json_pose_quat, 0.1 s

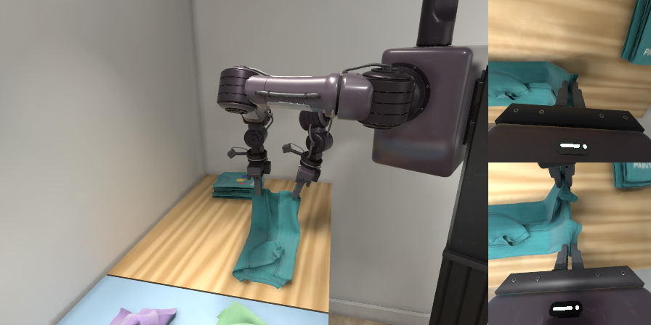R 402 27 134, 35 7 -93, 46 -88 10, 6. L 517 88 133, 5 -10 -99, 47 -88 11, 7. Base. Camera -158 867 610, 65 -68 -34, -73 -68 -3
{"right": {"position": [0.402, 0.027, 0.134], "rotation": [0.008, 0.953, 0.244, 0.181], "gripper": 0.006}, "left": {"position": [0.517, 0.088, 0.133], "rotation": [0.052, 0.969, 0.242, 0.011], "gripper": 0.007}, "base": [0.000, 0.000, 0.000]}

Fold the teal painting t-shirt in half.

{"right": {"position": [0.403, 0.027, 0.134], "gripper": 0.007}}
